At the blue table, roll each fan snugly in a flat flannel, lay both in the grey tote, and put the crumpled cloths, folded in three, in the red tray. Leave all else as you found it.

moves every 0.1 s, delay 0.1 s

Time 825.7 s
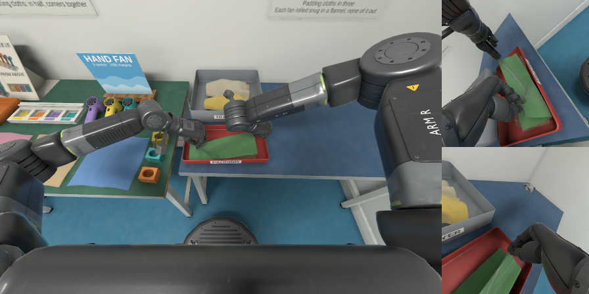C557 R535624349500598518593493537000t515547624i525548625m506548625r489543556l478542551e577540315 L478630340500598518401503487000t515461624i523450625m506453625r490457556l478458551e389578288 E500555

hold
hold
R501499499
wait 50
R500500501499500500500 L500500501499500500500
R500501503 L500501503
R500503505498500500500 L499502505498500500500
R500505506497500500500 L499503506498500500500
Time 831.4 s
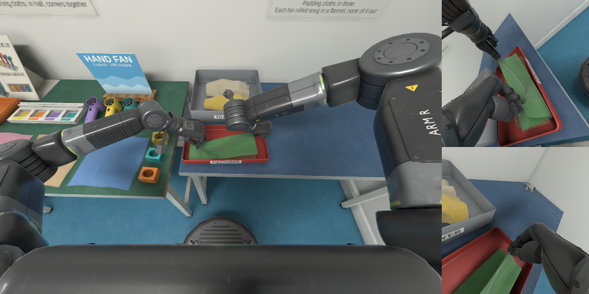C557 R535625349500599517593494537000t515547624i525548625m506548625r489543556l478542551e577541315 L478631341500599517401503487000t515461624i523450625m506453625r490457556l478458551e390578289 E500555

R500506507497500500500 L499504506497500501500
R500506507497500500500 L499504506497499501500
R500506506497500500500 L499504505497500500500
R500506506497500500500 L500504505497500500500
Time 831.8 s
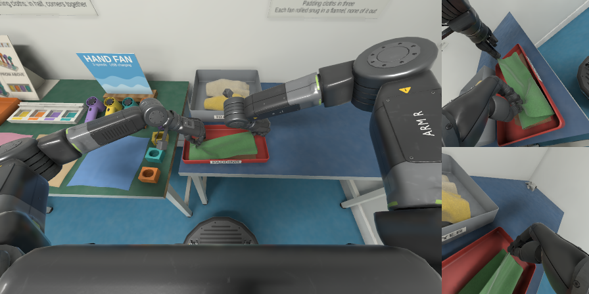C557 R535627352500599513593495537000t515547624i525548625m506548625r489543556l478542551e576542316 L477633343500599513401501486000t515461624i523450625m506453625r490457556l478458551e391579290 E500555

R500506505497500500500 L500504505497500500500
R501506505497500500500 L500504505497500500500
R501507505497500500500 L500504504497500500500
R501507505496500500500 L501504503496500500500
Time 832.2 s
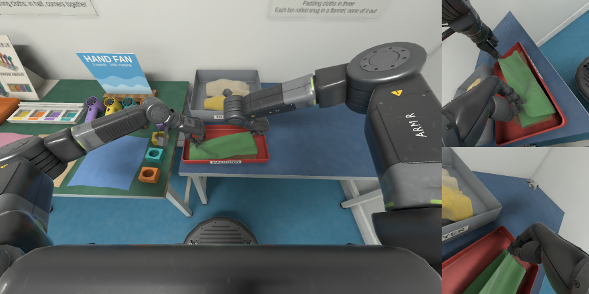C557 R534630354500600509593497537000t515548624i525549625m506548625r489543556l478542551e574544316 L477634345500600509401501486000t515461624i523450625m506453626r490457556l478458551e393580291 E500555

R501508505496500500500 L502504503496500500500
R501507504496500500500 L501504504496500500500
R502508504497500500500 L501504503497500500500
R502508503497500500500 L501504503497500500500
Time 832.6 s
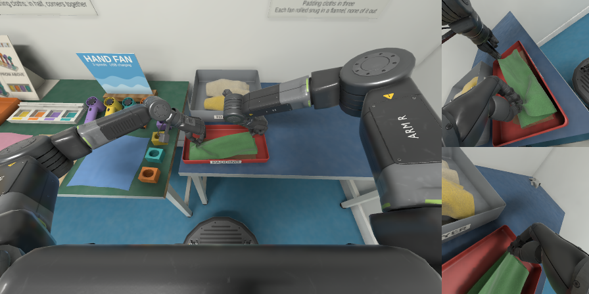C557 R535633356500600503593498537000t515548624i525549625m506548625r489543556l478542551e573547317 L477637347500600504401501486000t515461624i523450625m506453626r490457556l478458551e396581293 E500555

R502508503 L501504502498500501500
R502508503498500500500 L502504502498500501500
R503508503 L502504501
R503508501 L502503501
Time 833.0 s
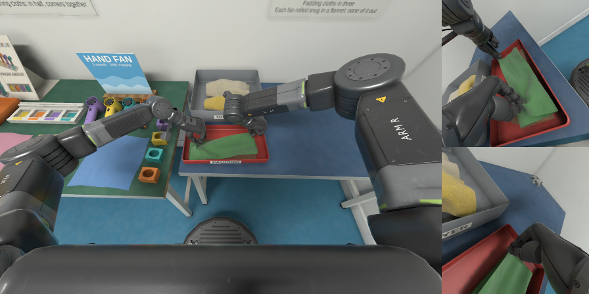C557 R535637358500600500593500537000t515548624i525549625m506548625r489543556l478542551e572549317 L477639348500600500401500486000t515461624i523450625m506453626r490457556l478458551e398581294 E500555

R502506501 L501503500
R502504500
L501501499
R501500499
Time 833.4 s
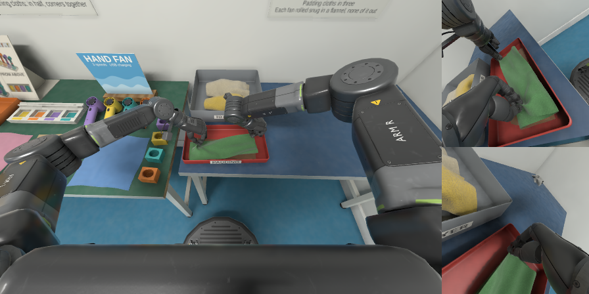C557 R536640358500600499593500537000t515548624i525549625m506548625r489543556l478542551e571551317 L477640348499600500401499486000t515461624i523450625m506453626r490457556l478458551e398582295 E500555

hold
hold
L501498500
L501498501
R501500499 L501497503
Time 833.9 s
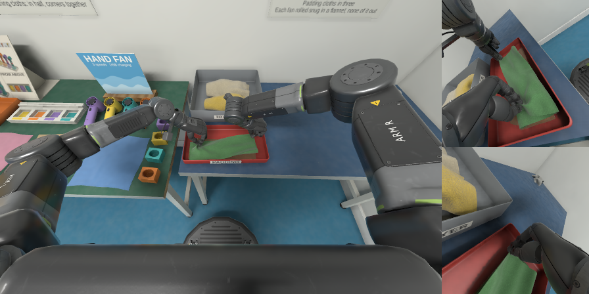C557 R536640358500600499593500537000t515548624i525549625m506548625r489543556l478542551e571551317 L478640348499600500401499486000t515461624i523450625m506453626r490457556l478458551e399582295 E500555

L501497503
R501500499501500501500 L501497504500499499500
L501498504
R501499499 L501498503
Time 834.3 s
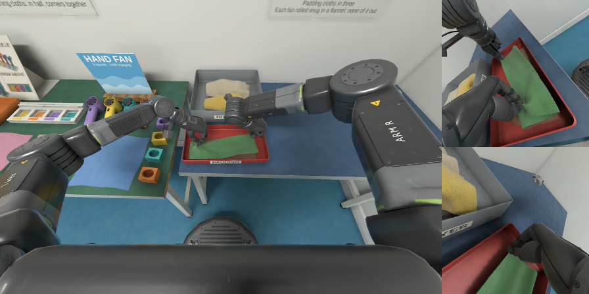C557 R536640358500600500593500537000t515548624i525549625m506548625r489543556l478542551e572552317 L478640350500600500401500486000t515461624i523450625m506453626r490457556l478458551e399582295 E500555

L501498502501500500500
hold
L500498500
hold
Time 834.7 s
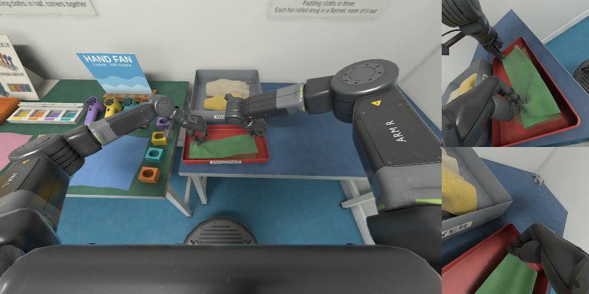C557 R536640358500600500593500538000t515548624i525549625m506548625r489543556l478542551e572552317 L478639351500600500401500486000t515461624i523450625m506453626r490457556l478458551e400582296 E500555

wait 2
Rt504530484i494485492m498487491l500500501 L500499499t504470485i496514493m498514490r499500500
Rt502513494i498496498m499497496r500500503 Lt501487494i499501498m500500496r499501502l501501503
Rt500491499i500508500m500510500r501496506l501498504 L499498499t500507499i501485501m500483500r500502505l501503505
Rt500483501i500512501m500513501r501496507l501497507 L498498499t500515501i501483501m500480500r500502509l500502504
R501499499t500480501i499513500m501510501r500498506l501498506 L497497499500501500500t499519501i500483499m499480500
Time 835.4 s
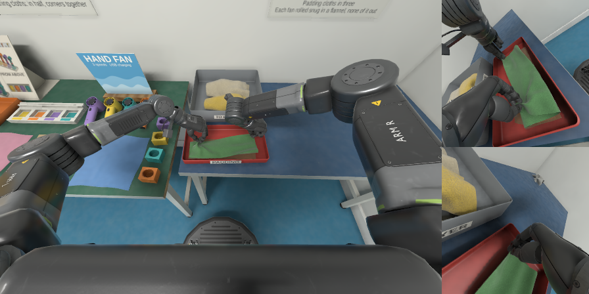C557 R536640358500600500593500537000t515548623i525550625m506552625r490542559l478541552e572552317 L478639351500600500401500486000t516459623i523445625m507447625r490459559l479460554e400582295 E500555

Rt500485501i498510500 Lt499512501i500491499m500490500l500500502
Rt500496500i499503500l500500502 L499498499t500504500i500497499m500497500r500500502
Rt500501500r500501502 L499498499m500501500
Ll500500502
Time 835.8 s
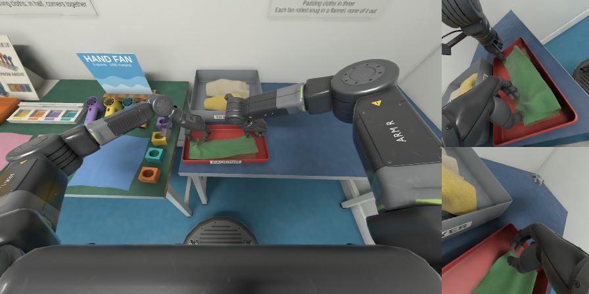C557 R536640358500600500593500537019t515529624i523564625m507562626r490540565l479539559e572552317 L477639351500600500401500486032t515477624i524430625m506429625r490460566l478461557e399582295 E500555

Rr500500501
hold
Ll501500501
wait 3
R501498499 L501499499500500505500
R501496499 L502498498499500510500
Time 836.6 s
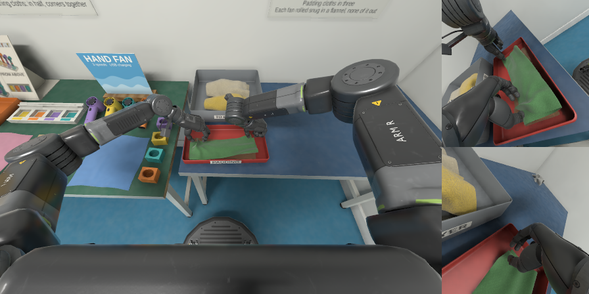C557 R536640358500600500593500537017t515531624i523563626m507562626r490540566l478539559e572552317 L476639351500600500401500486031t515476624i524430625m506430625r490460566l479461559e399582295 E500555

R501494500 L504497497500500516500
R501492500 L505498496500500519500
R500491499 L505498496500500519500
R500490499 L504498497500500518500e520486518
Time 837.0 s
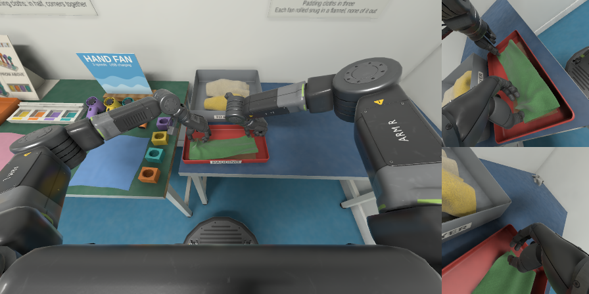C557 R536639359500600500593500537017t515531624i523563626m507562626r490540566l478539559e573551317 L476638350483598500402483487031t515476624i524430625m506430625r490460566l479461559e403578300 E500555

R500490499 L503498497500500516500
R500489499 L502499498500500514500
R500488498500499499500 L501500497500500512500
R500487497500496499500 L498501497500500510500
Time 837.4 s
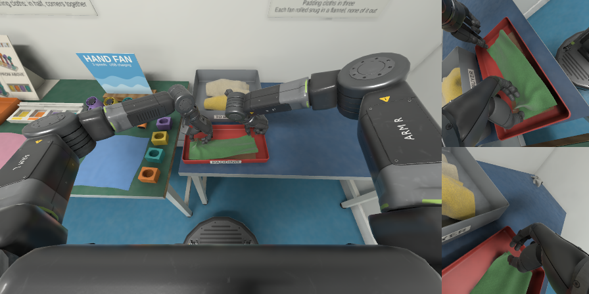C557 R536635358500600500593500537017t515531624i523563626m507562626r490540566l478539559e573548316 L477638349462592500409462487031t515476624i524430625m506430625r490460566l479461559e410574306 E500555

R500487496500492500500 L495501497500500508500
R500487495499489500500 L491501498500500506500
R501487495500488500500 L490501498500500505500
R501488495500488500500 L489501499500500504500
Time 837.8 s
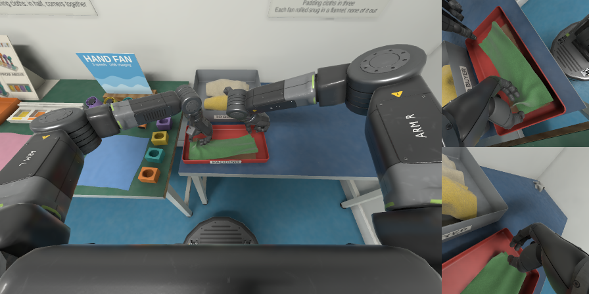C557 R536630357500600500589500546017t515531624i523563626m507562626r490540566l478539559e575544316 L474639349451587499413452486031t515476624i524430625m506430625r490460566l479461559e413572307 E500555

R501488495500488500500 L487501499500500503500
R501489495500488500500 L486500499
R502488495500487500500 L486500499500500501500
R503488495500487500500 L488499499500500501500
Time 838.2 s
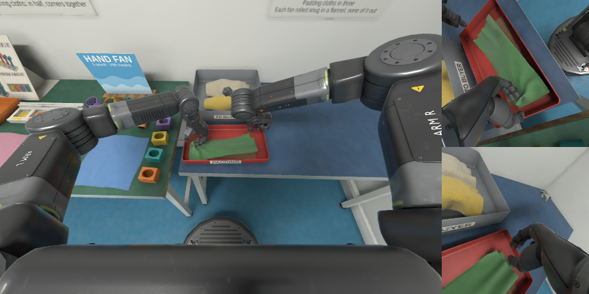C557 R536626356500600500580500559017t515531624i523563626m507562626r490540566l478539559e579540314 L469639349448585499416448487031t515476624i524430625m506430625r490460566l479461559e410572307 E500555

R503488494500486500500 L490497499
R503488494500485500500 L493494499
R503490494500485500500 L495490499
R503491495500487500500 L498487499
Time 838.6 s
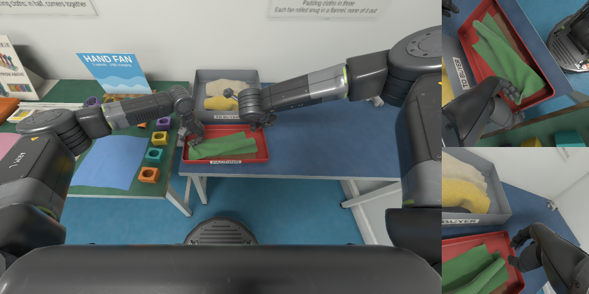C557 R537622354500600500568500573017t515531624i523563626m507562626r490540566l478539559e585536312 L465639349447585499416447487031t515476624i524430625m506430625r490460566l479461559e408571305 E500555

R502494495500488500500 L499485499500500499500
R501494496500489500500 L500485499500500498500
R500496496500490500500 L499486499500500497500
R500496496500490500500 L500486498500500495500
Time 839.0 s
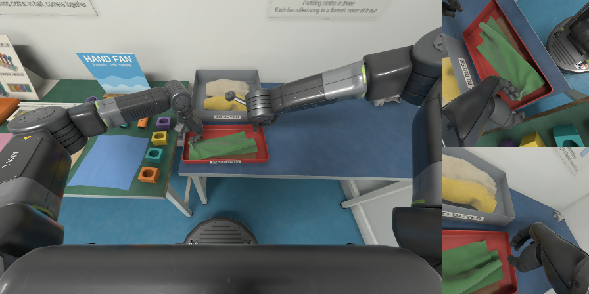C557 R538620353501600500555500584017t515531624i523563626m507562626r490540566l478539559e590533309 L465634349448585499415448487031t515476624i524430625m506430625r490460566l479461559e406569305 E500555

R500496496500490500500 L500486498500500494500e491494496
R501496497500491500500 L500485498501500493500e489494495
R501497497500493500500 L499486497500500492500e488496493
R500498497500493500500 L500486497500500490500e487499492
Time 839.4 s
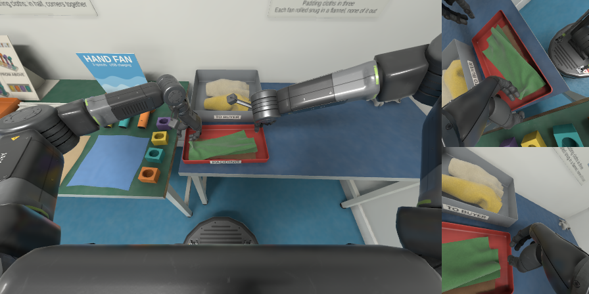C557 R538618352501600500543500590017t515531624i523563626m507562626r490540566l478539559e593532308 L465629348454589500412455487031t515476624i524430625m506430625r490460566l479461559e403567304 E500555

R500498498500494501500 L499486497500500489500
R500498498500495501500 L500486497500500489500
L500487497500500490500
L500490497500499492500
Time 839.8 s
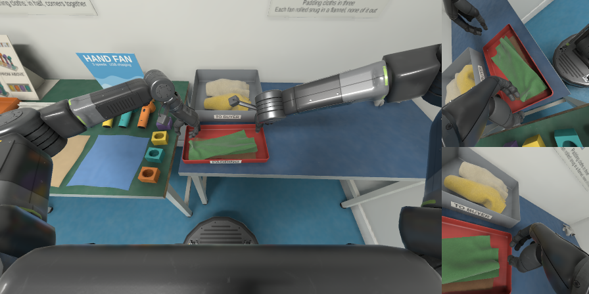C557 R538618351500600500536500593017t515531624i523563626m507562626r490540566l478539559e596532306 L465624347467594500406467487031t515476624i524430625m506430625r490460566l479461559e397567300 E500555

R501499499500499500500
hold
hold
R500499499
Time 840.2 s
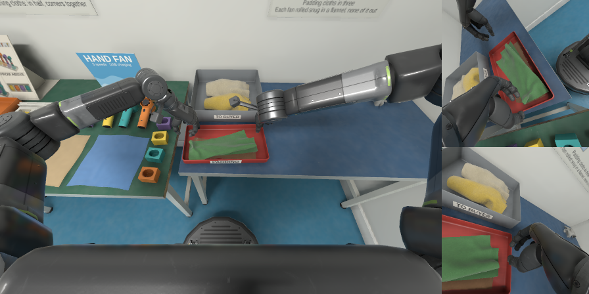C557 R538618351500600500534500594017t515531624i523563626m507562626r490540566l478539559e596532306 L466622347474597500404474486031t515476624i524430625m506430625r490460566l479461559e395567298 E500555

L501499499
hold
hold
L501499499
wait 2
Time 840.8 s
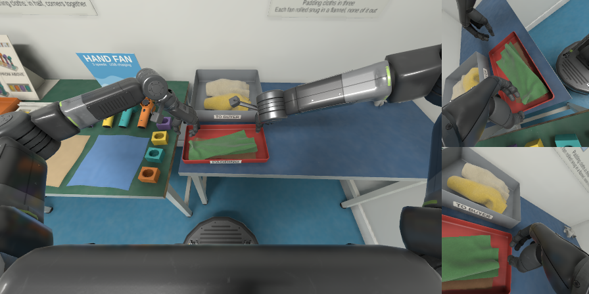C557 R538618351500600500534500594017t515531624i523563626m507562626r490540566l478539559e596531306 L466622347474596500405474486031t515476624i524430625m506430625r490460566l479461559e395567298 E500555

hold
R499501499497498500500t500498500i500502500m500503500 L500497499500498498500
R497504498494495501500t500492500i500508500m500508500 L499495498501495496500
R495508498489491502500t500487500i500513500m500513500e500499500 L498493497501491493500
R495511497486489503500t500487500i500513500m500513500 L497492496502488491500
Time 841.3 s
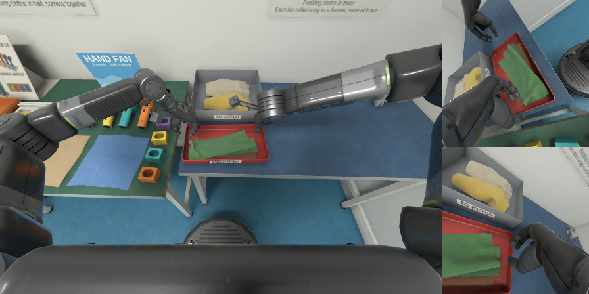C557 R537619350500600494530506595026t515526624i523568626m507567626r490540566l478539559e596532306 L466621347477597499404477482031t515476624i524430625m506430625r490460566l479461559e394567297 E500555

R494511498486488503500 L498491496502487490500
R494512497486488503500 L498492496502486491500
R494511497487489503500 L498491496502486492500
R495511497488490502500 L498491496502486493500
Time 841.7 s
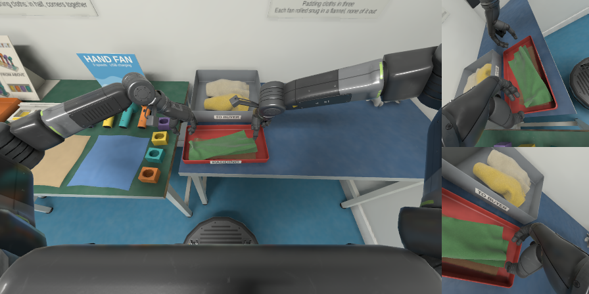C557 R535624349498597475515525596047t515516624i523578626m507578626r490540566l478539559e596533307 L466618346489599499407489465031t515476624i524430625m506430625r490460566l479461559e388568292 E500555

R495511497490491502500 L498491496501486493500
R496512497492493502500 L498491496501486494500
R497511497494495502500 L498491496501485496500
R498510497496496501500 L499491495501485497500
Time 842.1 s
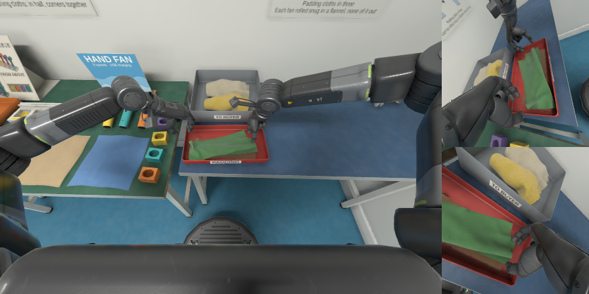C557 R533629348499593462504538593048t515516624i523578626m507578626r490540566l478539559e595537308 L465615344498600499415498448031t515476624i524430625m506430625r490460566l479461559e384568286 E500555

R499509497 L499491496501485498500
R500510497499499500500 L499491496500485499500
R501510497 L499491496500485500500
R501509497 L499491496500485501500
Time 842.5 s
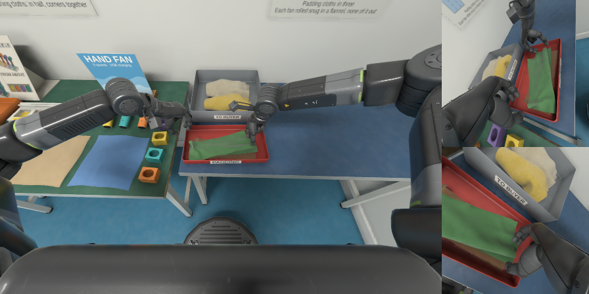C557 R533633347500591460501540591048t515516624i523578626m507578626r490540566l478539559e594540309 L464612343501600499427500432031t515476624i524430625m506430625r490460566l479461559e381568284 E500555

R501509497 L499491496500485501500
R501509497 L499491496500484500500
R501509497 L499491496500484500500e500496502
R500508497 L499492496500485500500
